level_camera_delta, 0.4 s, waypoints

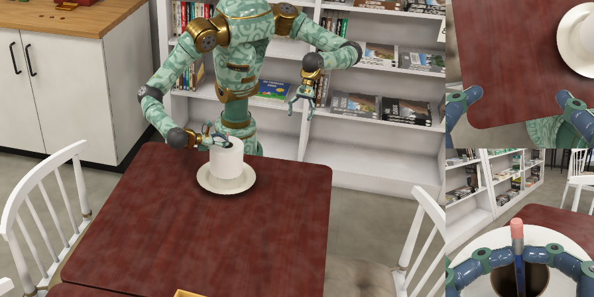R 30 887 1376, 93 21 30, 31 -1 -95, 4, tips 0 -8 84, 0 6 84. L 256 817 1415, -21 87 -45, -90 0 44, 52, tips 0 31 96, 0 -31 97. Camera 1798, 1 56 83, 100 -1 0

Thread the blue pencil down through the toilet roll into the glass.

R500500500500500500522t500489501i500512500 L500500500501500500500t500499500i500499500
